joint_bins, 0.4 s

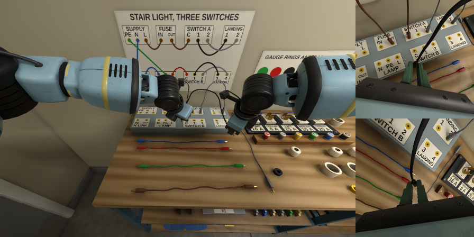R joints 145 40 -122 112 89 -68 19, 524 -216 108, 27 -7 -96, 72 -65 25, 12. L joints 135 15 -111 94 77 -54 54, 589 -16 121, 49 -23 -84, -54 -84 -9, 12. Torso joints 411. Base. Head 0 42. Camera 195 0 464, 74 0 -67, 0 -100 0

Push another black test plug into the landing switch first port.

122 150 137 123 111 157 152 0 116 98 133 82 105 125 172 0 128 128 128 128 128 128
